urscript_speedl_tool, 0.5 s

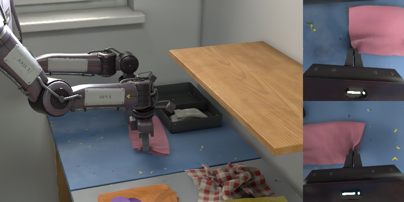R -10 824 1430, 6 99 9, 12 8 -99, 2. L -69 821 1631, 4 100 -6, 15 -7 -99, 2. Base. Camera 845, 0 42 91, 100 -1 0

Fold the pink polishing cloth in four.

speedl(in_tool([0.000, -0.004, -0.014, 0.00, 0.00, 0.00]), a=5) # right
rq_move(255) # right
speedl(in_tool([-0.001, 0.004, -0.018, 0.00, 0.00, 0.00]), a=5) # left
rq_move(255) # left
set_base([0.000, 0.000, 0.000])
